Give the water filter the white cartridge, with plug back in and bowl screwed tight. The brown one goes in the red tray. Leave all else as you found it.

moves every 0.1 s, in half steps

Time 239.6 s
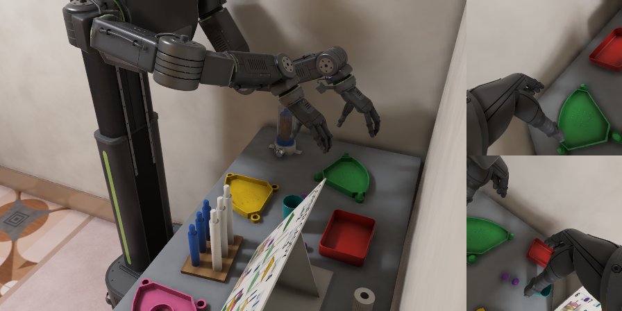C534 R547650492500600500583500444081t513490603i518589604m503590605r489590602l476588586e472581459 L584658520500600500417500556081t513510603i518411604m503411605r489410602l476412586e509640576

R497498500 L497498500
R497504500 L497504500
R497518500e501520501 L497518500e501516499
R497536500e501538501 L497536500e501534499
R499550501e501552501 L499548501e501548499
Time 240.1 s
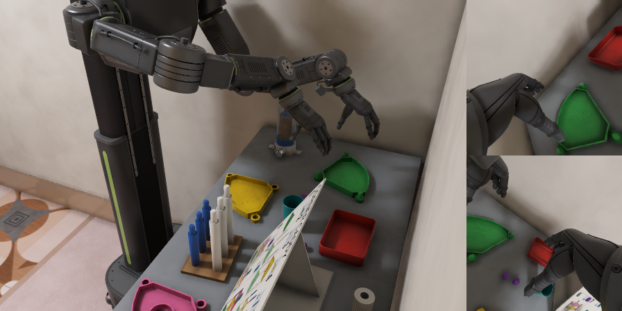C534 R547653492500600500583500444081t513490603i518589604m503590605r489590602l476588586e472584459 L583661520500600500417500556081t513510603i518411604m503411605r489410602l476412586e509643576

R499550501e501554501 L499548501e503552497
R499538501e500544500 L499536501e503542497
L497520500
hold
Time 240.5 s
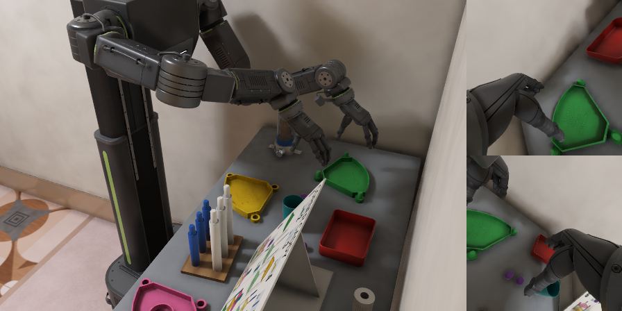C534 R547660492500600500583500444081t513490603i518589604m503590605r489590602l476588586e472591459 L584668520500600500417500556081t513510603i518411604m503411605r489410602l476412586e509650576

hold
hold
hold
hold
hold
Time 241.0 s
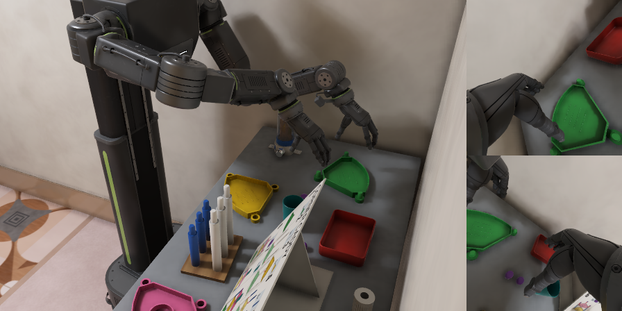C534 R547660492500600500583500444081t513490603i518589604m503590605r489590602l476588586e472591459 L584668520500600500417500556081t513510603i518411604m503411605r489410602l476412586e509650576

Ri501500500r500487501l500496502
Ri502500500m501500500r500463494l502476506
Rm502500500r502447471l505451493
Rr502457456l506449470
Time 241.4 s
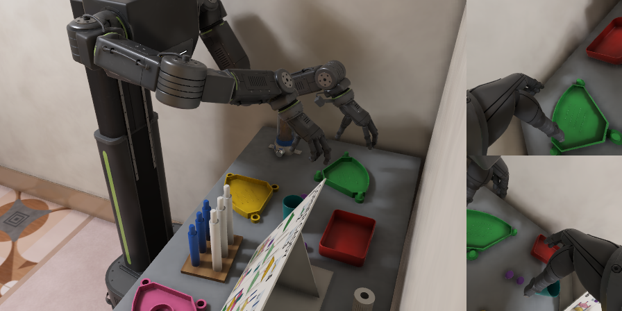C534 R547660492500600500583500444081t513490603i520589604m505590605r490544588l479551588e472591459 L584668520500600500417500556081t513510603i518411604m503411605r489410602l476412586e509650576

Rr502481462l504469460
Rr501496481l501491469
Rl500501488
Rr500500498l500500497
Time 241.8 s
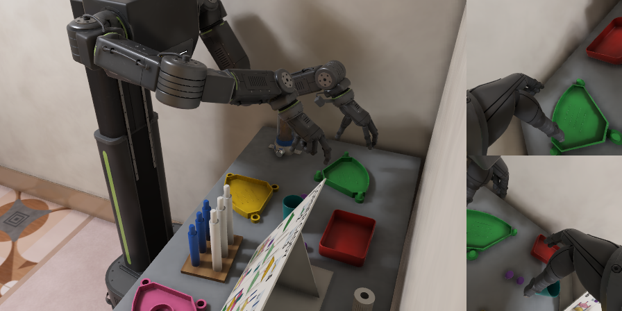C534 R547660492500600500583500444081t513489603i520589604m505590605r492534559l482532551e472591459 L584668520500600500417500556081t513510603i518411604m503411605r489410602l476412586e509650576

Rr500500496l501501499
Rr500500497 Li501500500r500513501l500504502
Li502500500m501500500r500537494l502524506
Lm502500500r502553471l505549493
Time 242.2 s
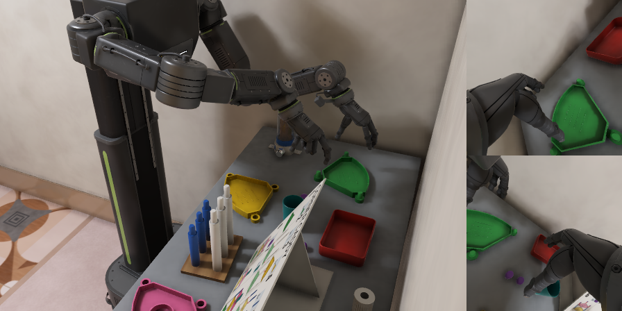C534 R547660492500600500583500444081t513489603i520589604m505590605r492534556l482533551e472591459 L584668520500600500417500556081t513510603i519411604m504411605r489434601l477426591e509650576

Lr502542456l506551470
Lr502521463l504531460
hold
Ll500500489
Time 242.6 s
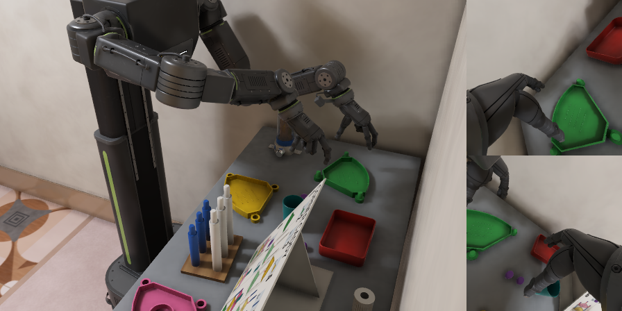C534 R547660492500600500583500444081t513489603i520589604m505590605r492534556l482533551e472591459 L584668520500600500417500556081t513511603i520411604m505411605r491466560l482468553e509650576

Lr500500495l501500496
Ll501500498 B500496504
Lr500499497 B500487513
Lr500500499 B499475525
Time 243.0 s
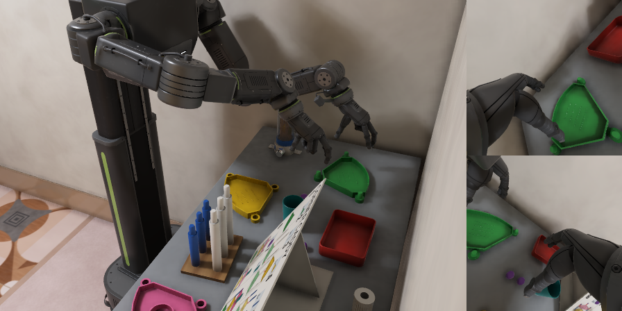C534 R547660493499600499584500446081t513489603i520589604m505590605r492534556l482533551e473591457 L583668522499600500416500554081t513511603i520411604m505411605r491466556l482468550e508650575

B499464536
B499455546
B500447554
B501440561
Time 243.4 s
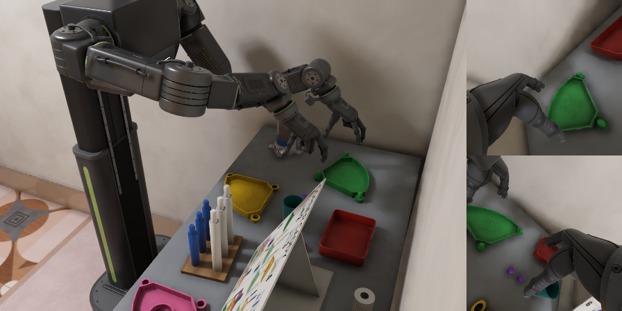C534 R544660493500600500591500458081t513489603i520589604m505590605r492534556l482533551e475591449 L576668526500600500409500542081t513511603i520411604m505411605r491466556l482468550e495650570

B501435566
B501433569
B501432570
B501433569
